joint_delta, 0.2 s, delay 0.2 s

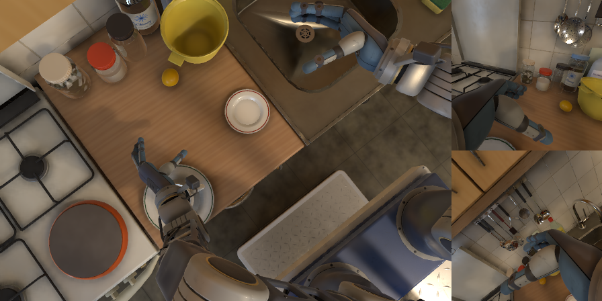R joints -10 -10 -10 137 -44 -32 129, 638 -35 468, 51 86 -10, 83 -51 -21, 81, tips 13 -10 103, 18 89 104, 3 90 105, -11 90 102. L joints 33 43 7 129 -37 -55 67, 699 239 134, 53 -63 -57, -78 -62 -3, 81, tips 12 11 103, 17 -89 104, 3 -90 105, -11 -90 102. Torso joints 611. Camera 528 198 990, 9 -8 -99, -61 -79 1

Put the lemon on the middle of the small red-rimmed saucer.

R500500500500499500500500 L403571532368613557474500t500501500i500500500m500500500r500500500
